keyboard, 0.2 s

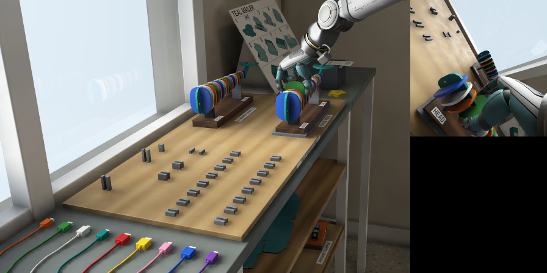R 195 343 1255, 10 97 24, -90 -1 44, 34, tips 11 7 104, 12 68 105, 5 38 52. Base. Camera 457, -2 34 94, 100 6 0

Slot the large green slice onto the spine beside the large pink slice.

> f11 thumb 0 -2 0 index 0 1 0
